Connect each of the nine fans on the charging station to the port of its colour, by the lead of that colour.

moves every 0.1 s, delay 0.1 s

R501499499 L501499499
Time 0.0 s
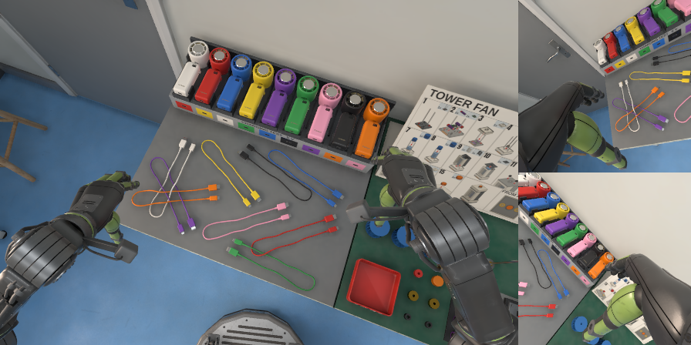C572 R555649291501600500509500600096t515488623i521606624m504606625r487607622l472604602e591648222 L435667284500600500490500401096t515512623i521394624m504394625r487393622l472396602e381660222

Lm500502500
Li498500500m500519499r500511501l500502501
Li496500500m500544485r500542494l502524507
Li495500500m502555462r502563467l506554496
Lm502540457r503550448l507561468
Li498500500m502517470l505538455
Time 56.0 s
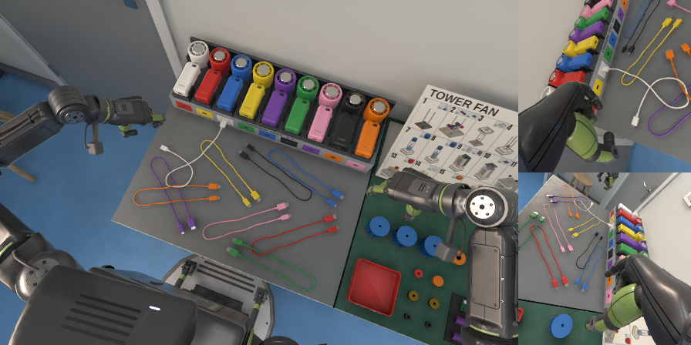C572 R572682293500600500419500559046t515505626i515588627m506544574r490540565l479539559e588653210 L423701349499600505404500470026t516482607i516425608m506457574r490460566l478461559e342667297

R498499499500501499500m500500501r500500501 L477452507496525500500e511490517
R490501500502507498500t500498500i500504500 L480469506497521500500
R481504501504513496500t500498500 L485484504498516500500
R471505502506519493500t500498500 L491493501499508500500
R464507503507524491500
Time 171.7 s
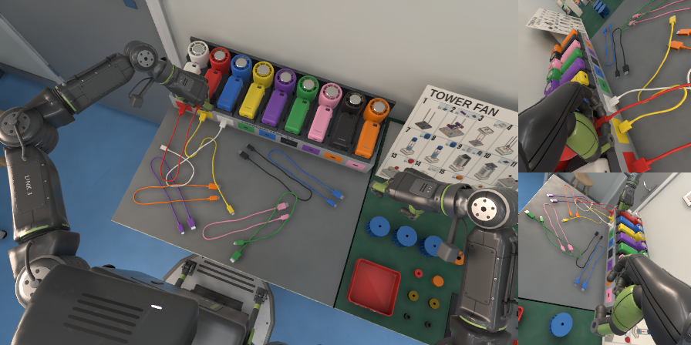C572 R573683293500600500419500559026t516519606i516575608m506544574r490540566l479539560e589664214 L459715370507599511406504533002t518466607i519442607m507455563r490457556l478458551e379662325

L499499500
L498499501499500497500e500498500
L498498501499500496500e497502499
L499498501501500502500e503498501
L500498501503500507500e507491502
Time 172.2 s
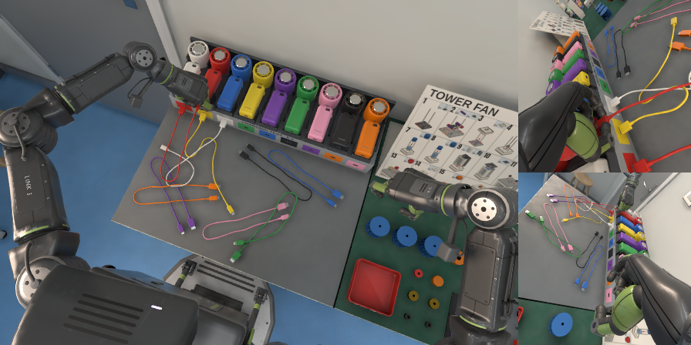C572 R573682293500600500419500559026t516519606i516575608m506544574r490540566l479539560e589664213 L458715370510599510406506533002t518466607i519442607m507455563r490457556l478458551e379661325

L500498500502500504500
L500498501499500498500
L499499501
hold
hold
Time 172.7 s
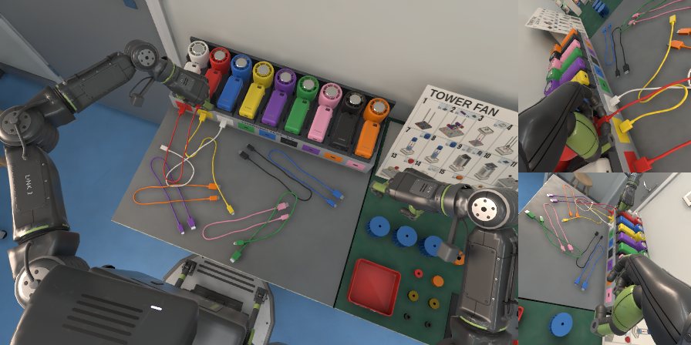C572 R573683293500600500419500559026t516519606i516575608m506544574r490540566l479539560e589664213 L459714370507599511406503533002t518466607i519442607m507455563r490457556l478458551e380661325

L499499500
hold
hold
L499499498503499497500
L498500496508497494500
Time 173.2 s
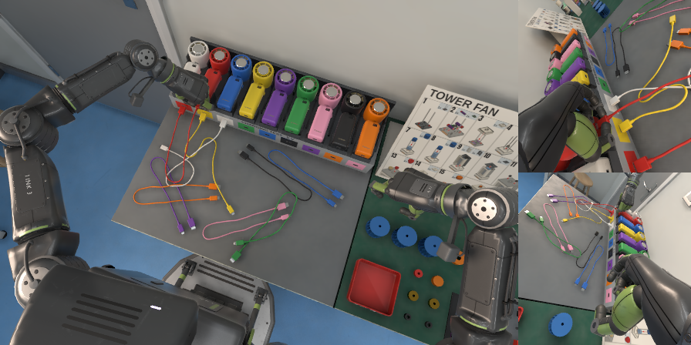C572 R573683293500600500419500559026t516519606i516575608m506544574r490540566l479539560e589664213 L459714370508599512406503533002t518466607i519442607m507455563r490457556l478458551e378661324

L498499496507497495500
hold
L500497499501500499500
L500498500
L500499501
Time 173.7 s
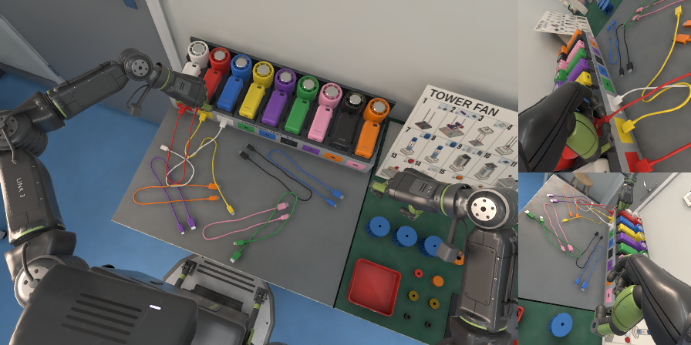C572 R573683293500600500419500559026t516519606i516575608m506544574r490540566l479539560e589664213 L459714370513597520405507530002t518466607i519442607m507455563r490457556l478458551e373661323

hold
hold
L498499501
hold
L501499501
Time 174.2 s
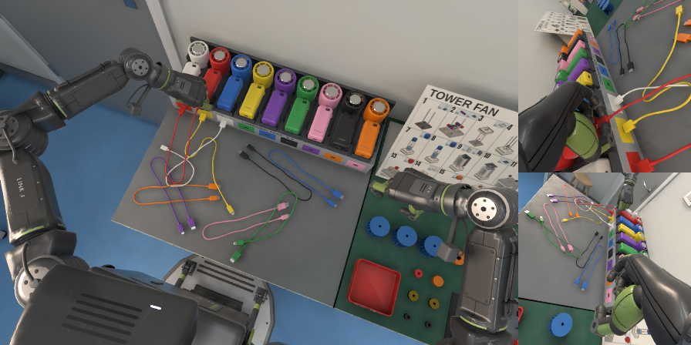C572 R573683293500600500419500559026t516519606i516575608m506544574r490540566l479539560e589664213 L459714370513597520405507531002t518466607i519442607m507455563r490457556l478458551e374662323

L501500501500500499500
L499500502499500496500
L498499502499500499500
L500499502502500506500
hold
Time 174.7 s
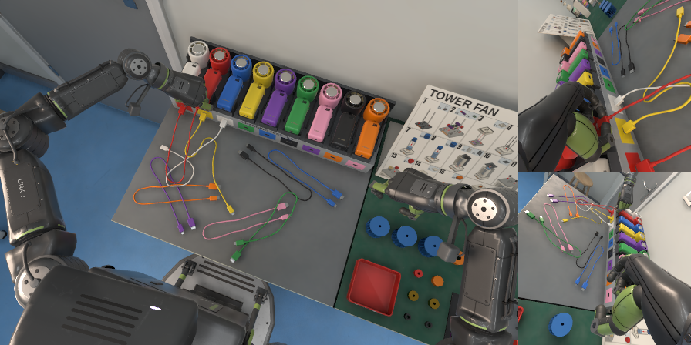C572 R573683293500600500419500559026t516519606i516575608m506544574r490540566l479539560e589664214 L459714370514597519405507531002t518466607i519442607m507455563r490457556l478458551e375662323

L500498502500500500500
L499498502499500497500
Li503514490
hold
hold
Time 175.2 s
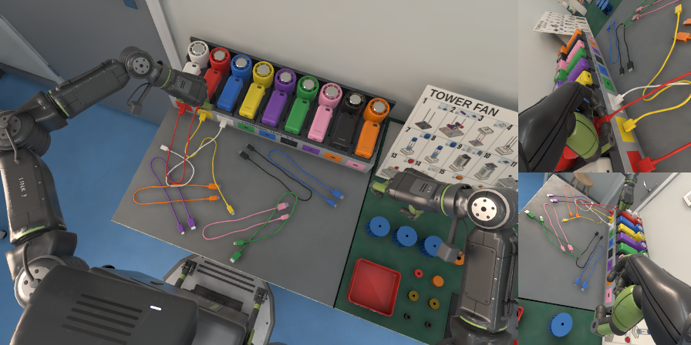C572 R573683293500600500419500559026t516519606i516575608m506544574r490540566l479539560e589664214 L459714371513597519405506531002t518466607i518442607m507455563r490457556l478458551e375662323

hold
L499499500503499502500t502483491i504516488
L499499499505499504500t502478487i505520485
L500499500504499504500e503490501
L500499500503500504500i505521484
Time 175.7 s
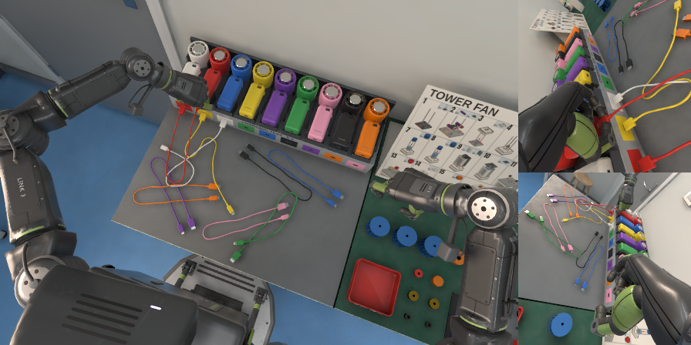C572 R573683293500600500419500559026t516519606i516575608m506544574r490540566l479539560e589664214 L459714371509597524405501531002t518466607i518442607m507455563r490457556l478458551e375660323

L500499501501500500500
L499499502498500496500
L498499503498501494500t502477486
L499499503498501494500
L499500503498500494500
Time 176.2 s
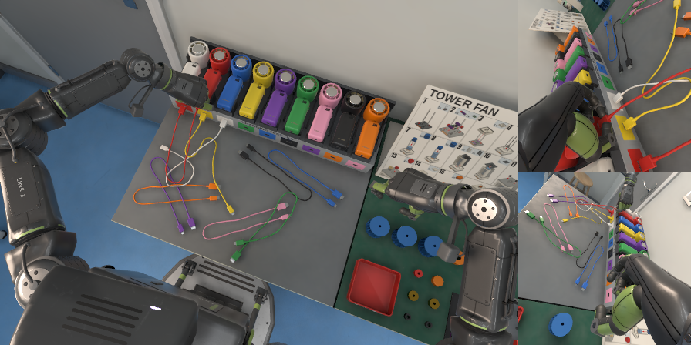C572 R573683293500600500419500559026t516519606i516575608m506544574r490540566l479539560e589664214 L459714371512597523405505532002t519466607i519442607m507455563r490457556l478458551e374661323

L499500504498500494500
L499499505500500499500
L500499505503500506500
L501499504505500511500
L501499503505500511500
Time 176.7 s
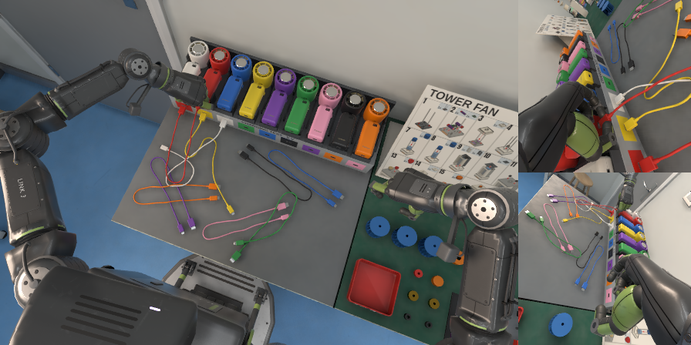C572 R573683293500600500419500559026t516519606i516575608m506544574r490540566l479539560e589664214 L459715372512597523406503533002t521466607i519442607m507455563r490457556l478458550e376660323

L500498503502501505500
L499498504499501497500
L499499504498500494500
L499499503498500495500
hold
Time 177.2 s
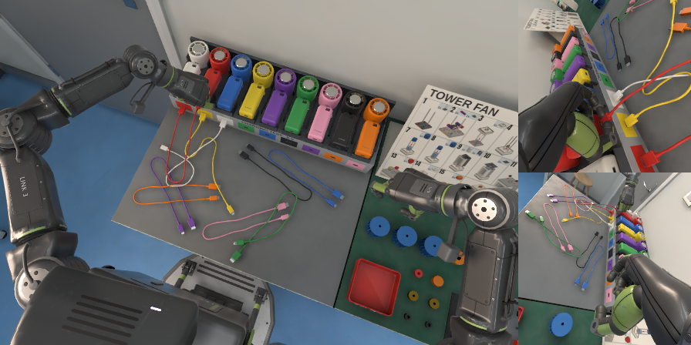C572 R573683293500600500419500559026t516519606i516575608m506544574r490540566l479539560e589664214 L459714372510597524406501534002t521466607i519442607m507455563r490457556l478458551e376661324

Lt498478485
hold
hold
hold
L499500503500502498500t499476484i505522483
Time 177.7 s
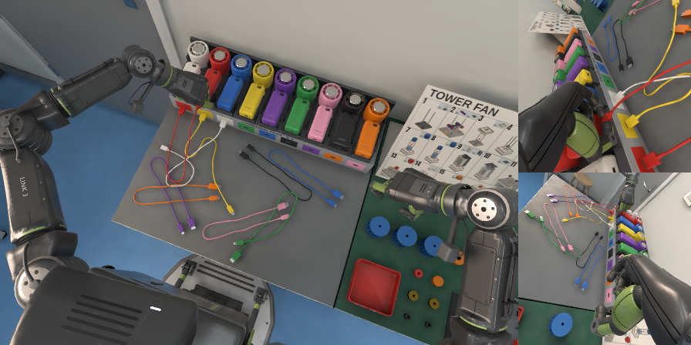C572 R573683293500600500419500559026t516519606i516575608m506544574r490540566l479539560e589664214 L459714372511597524406502534002t521466607i519442607m507455563r490457556l478458550e376661324

L498501504500505498500t499475483i505522482
L499501506501504501500i505523482
L500501507502503504500
L500501507501502501500
L500500505499501497500
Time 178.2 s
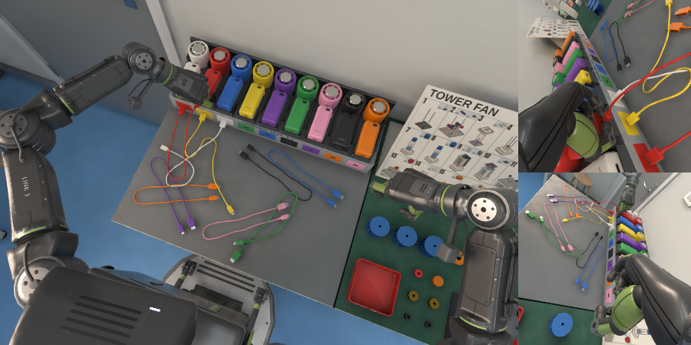C572 R573683293500600500419500559026t516519606i516575608m506544574r490540566l479539560e589664214 L459715374511596524408500540002t518465607i519443607m507455563r490457556l478458551e379662325

L499500504499501498500
Re501500500 L500500503500501500500e505497502
L500499503501500501500
L500499502
L500499502
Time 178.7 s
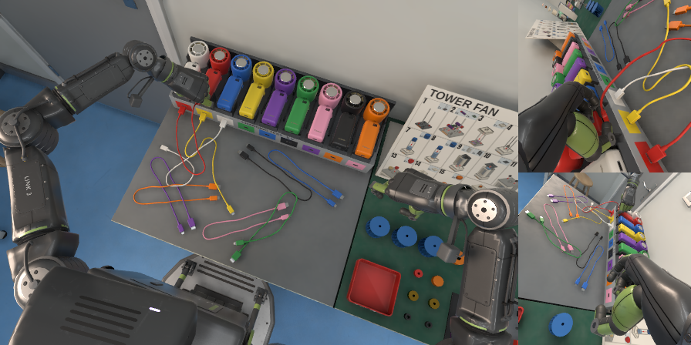C572 R573683293500600500419500559026t516519606i516575608m506544574r490540566l479539560e589664214 L459714375512596524409501540001t519465607i519443607m507455563r490457556l478458550e379661325

hold
hold
L499499501500497499500
L499499499499494499500
L498499497499496500500
L498499495
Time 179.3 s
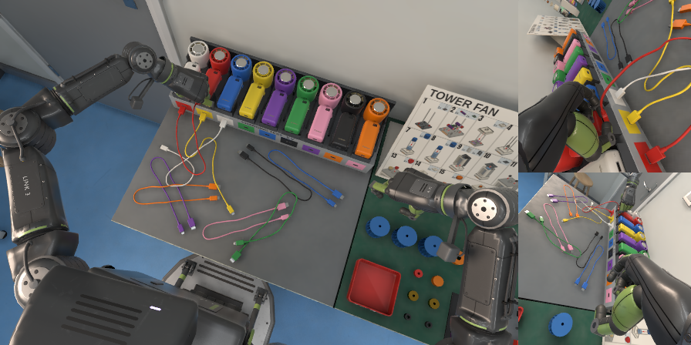C572 R573683293500600500419500559026t516519606i516575608m506544574r490540566l479539560e589664214 L459715375511596524406502535001t519465607i519443607m507455563r490457556l478458550e377661324

hold
L498498497
hold
L499499499
hold
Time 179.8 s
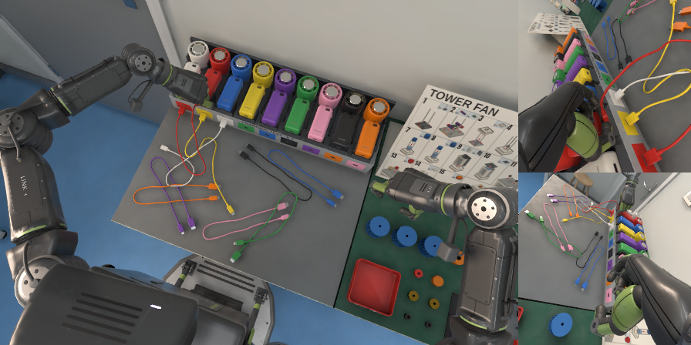C572 R573683293500600500419500559026t516519606i516575608m506544574r490540566l479539560e589664213 L459714373511596524406502535001t519465607i519443607m507455563r490457556l478458551e376661324

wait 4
L497500488501500500500
L496501477502502499500
L503501473503507498500
L512503472505512498500
L518505473506514497500e502503501
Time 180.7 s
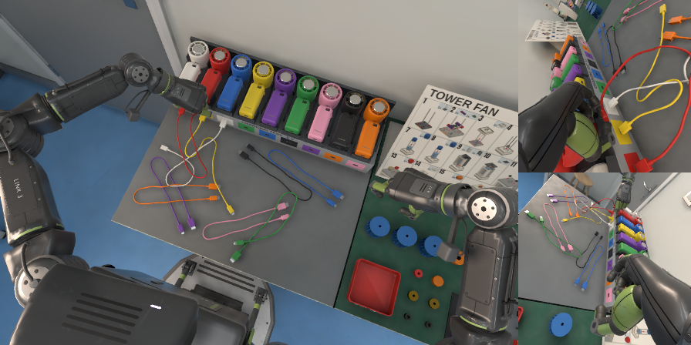C572 R573682293500600500419500559026t516519606i516575608m506544574r490540566l479539560e589664213 L460715364515595527409502542001t519465607i519443607m507455563r490457556l478458550e371662322

L520505473506515496500e504502502
L519504473506515496500
L519504474506515496500
L519505474506515495500
L519505474505514495500
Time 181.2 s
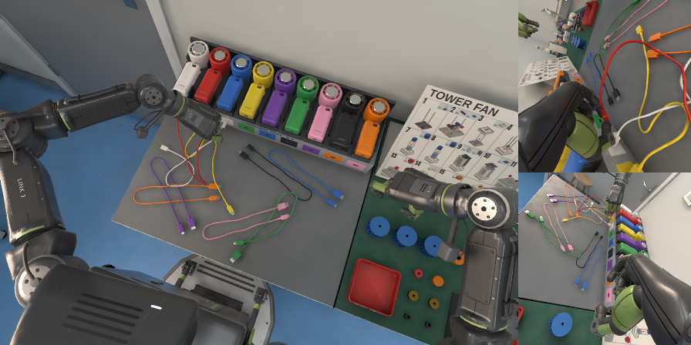C572 R573683293500600500419500559026t516519606i516575608m506544574r490540566l479539560e589664213 L472718350529590532425501566001t519465607i519443607m507455563r490457556l478458550e374665323

L519505474505514495500
L518505474505515494500
L518504475504515494500e511507504
L518505475504514494500
L519505475504514494500
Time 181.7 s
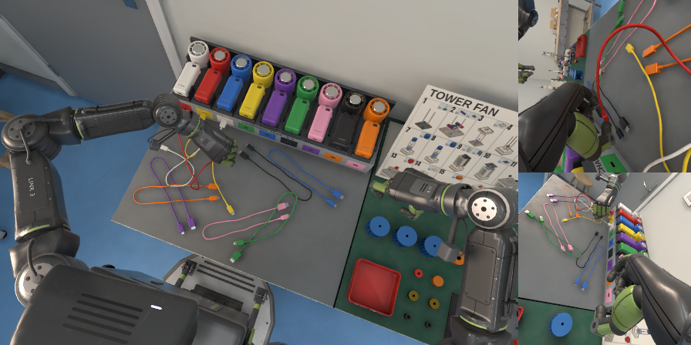C572 R573683293500600500419500559026t516519606i516575608m506544574r490540566l479539560e589664214 L483721336547583529446501584001t519465607i519443607m507455563r490457556l478458550e379670325

L518506475504514494500
L516511476503512494500
L514516479502509495500
L510521485501505498500
L506524492e508512500
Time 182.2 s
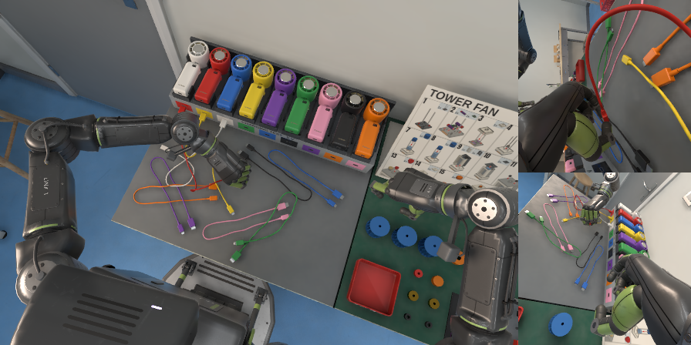C572 R573683293500600500419500559026t516519606i516575608m506544574r490540566l479539560e589664214 L493727323560577522466500594001t519465607i519443607m507455563r490457556l478458550e386678326

L501524496e505510499
L499519498t499481488i504518487e503508499
L499510499t499493496i501507496
L499502500t500501500i500499500
Lt501503500i500497500
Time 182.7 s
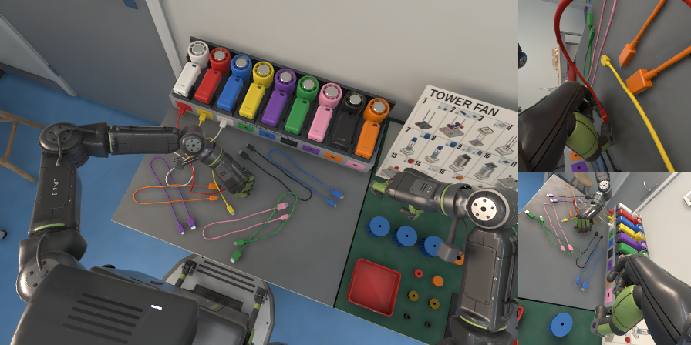C572 R573683293500600500419500559026t516519606i516575608m506544574r490540566l479539560e589664214 L494737321560577522466500594002t518466607i518442607m507455563r490457556l478458550e388681325

Lt502505501i500495500
Lt500507500i499493500m500501505r500502504l501501504
Lt500507500m500502507r500501503l500501503
Li499497501m500502507r500502506l501502505
Lm500500506r500501504l500501503
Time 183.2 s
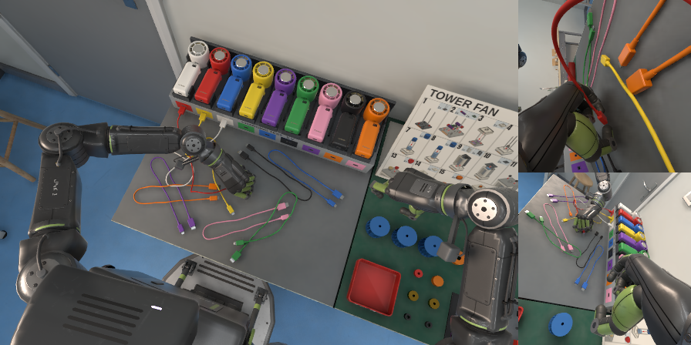C572 R573683293500600500419500559026t516519606i516575608m506544574r490540566l479539560e589664214 L494737322560577522466500594012t518473607i518434607m507457568r490459559l478459553e388682325

Lt499501500m500500505
L499498499i500501500r500500502l500500502
L499492499t499499500r500500502
L499486500t500498500r500500502l501500502
L499482500t500498500r500500502l501500502
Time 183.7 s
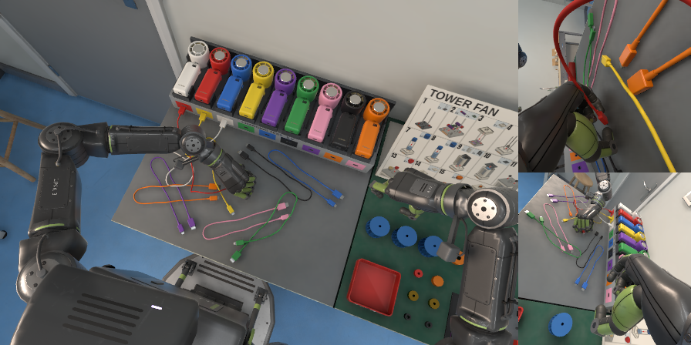C572 R573683293500600500419500559026t516519606i516575608m506544574r490540566l479539560e589664214 L494736321560577522466500594013t517474606i517434608m507457574r490460563l478461557e387681326

L499481499r500500502
L499483499t500499500
L499486499
L499491500
hold
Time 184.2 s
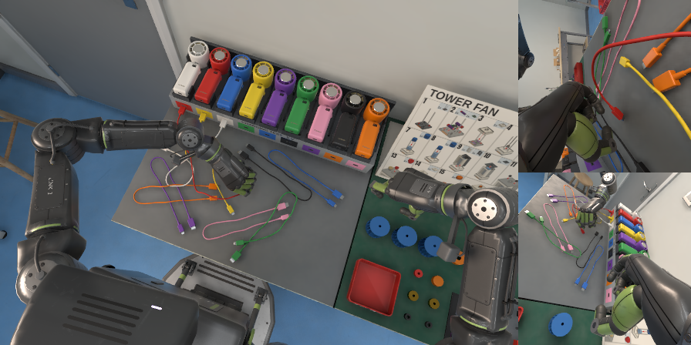C572 R573683293500600500419500559026t516519606i516575608m506544574r490540566l479539560e589664214 L494727322560577522466500594011t517472607i517435608m507457574r490460566l479461559e386677326

hold
hold
hold
hold
hold
